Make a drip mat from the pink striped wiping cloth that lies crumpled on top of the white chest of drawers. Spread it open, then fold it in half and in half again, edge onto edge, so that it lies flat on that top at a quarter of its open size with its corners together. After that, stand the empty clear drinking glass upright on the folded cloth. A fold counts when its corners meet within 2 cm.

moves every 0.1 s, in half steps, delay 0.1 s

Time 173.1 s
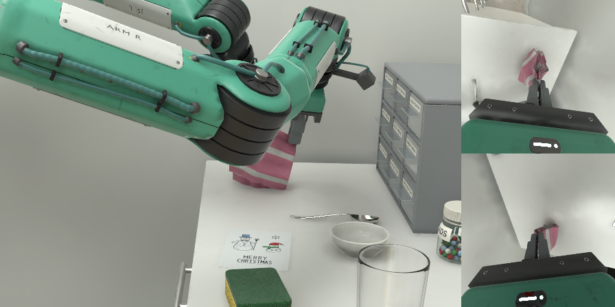C517 R533591576488590542500542409004e506554465 L517586574528587540500458591004e415516581

R498506520 L494504519
R499506512 L495502511
L495500505
hold
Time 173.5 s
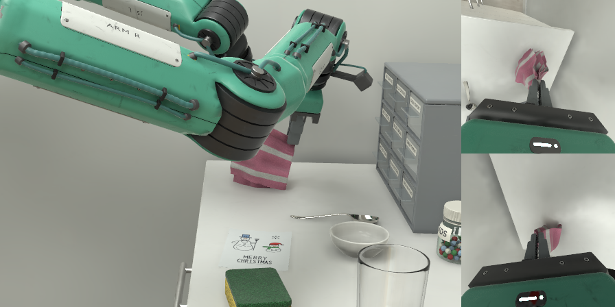C517 R533592579488590542500542409004e505554470 L516587578529587540500458591004e414517583

hold
hold
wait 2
R498494500 L496494498
R500488502 L496490500
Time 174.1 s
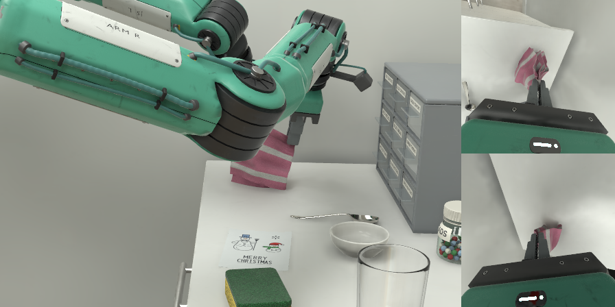C517 R533592579488590542500542409004e505554470 L516587578528587540500458591004e414517583

R500482504 L496484501
R499478506 L496482503
R499478508 L495482507
R499480512 L495486511
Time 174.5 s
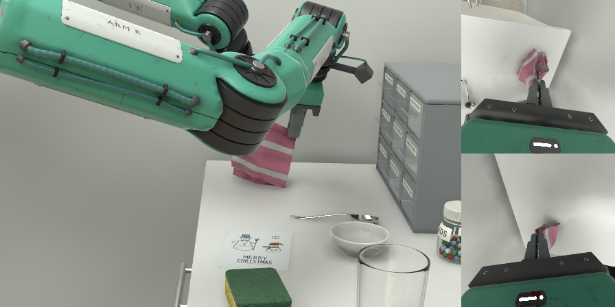C517 R533589580488590542500542409004e505552471 L516585579529587540500458591004e414515584

R499486512 L495490511
R497490510 L495494507
hold
R498498502 L496496500
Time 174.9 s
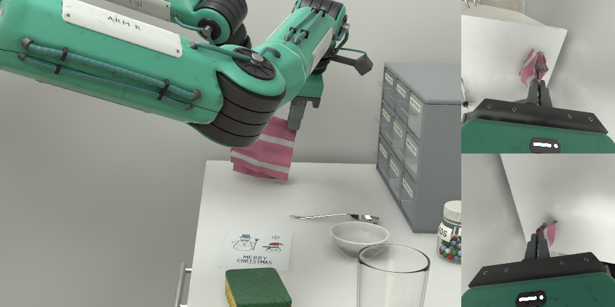C517 R533586582488590542500542409004e505550473 L516583581529587540500458591004e413514585

hold
hold
hold
hold
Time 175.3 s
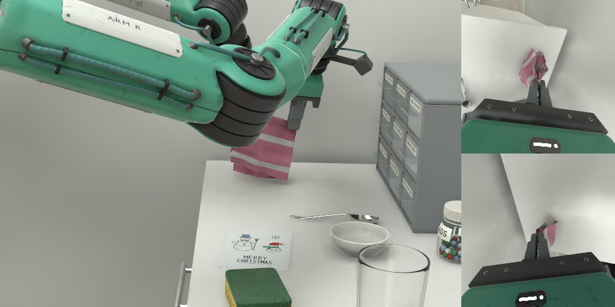C517 R533586583488590542500542409004e505550474 L516583581529587540500458591004e413514585

hold
hold
hold
R497494510 L495496509
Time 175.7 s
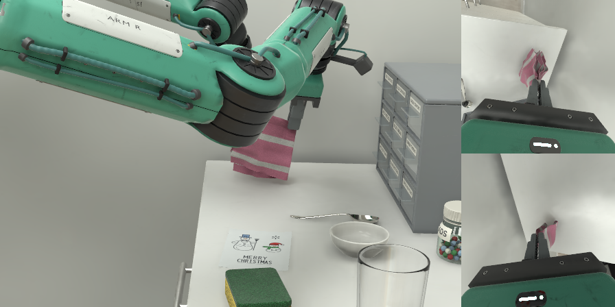C517 R533586583488590542500542409004e505550474 L516583581529587540500458591004e413514585

R497490522 L496496520500500498500
R496488534498500498500 L494496533498502498500
R495490544 L493500543
R495500544 L493508543498500498500
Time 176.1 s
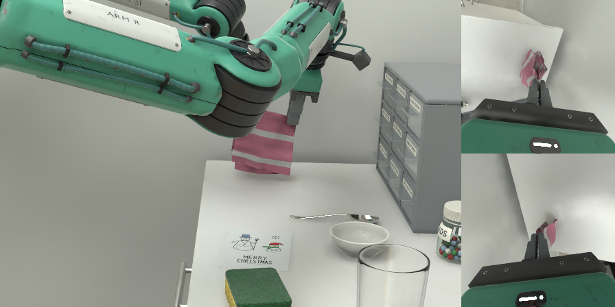C517 R533585588488590541500542409004e504549479 L516583587530587539501459591004e411514587

R496514534 L494518533
R500522504 L496524503
R499524474 L499524476
R502520454e513516457 L499518456502500502500e515524478
